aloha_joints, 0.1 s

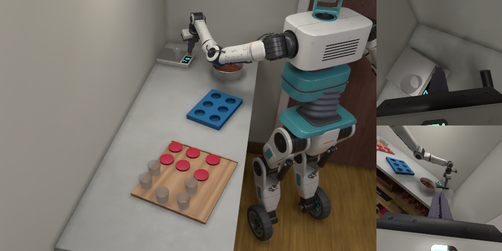R joints -3 38 14 130 -77 69 113, 391 -140 225, 35 91 -24, 89 -24 40, 3. L joints 57 25 -28 56 -143 80 4, 699 338 49, 42 -2 -91, -5 -100 0, 0. Torso joints 360. Base. Camera -1114 1100 1091, 72 -30 -63, -38 -93 1
[0.993, 0.445, -0.489, 0.983, -2.502, 1.392, 0.070, 0.00, -0.056, 0.664, 0.250, 2.268, -1.349, 1.203, 1.973, 0.03, 0.360, 0.000, 0.000, 0.000]

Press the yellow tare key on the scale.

[0.989, 0.444, -0.490, 0.980, -2.502, 1.385, 0.069, 0.00, -0.056, 0.664, 0.250, 2.268, -1.349, 1.203, 1.973, 0.00, 0.360, 0.000, 0.000, 0.000]
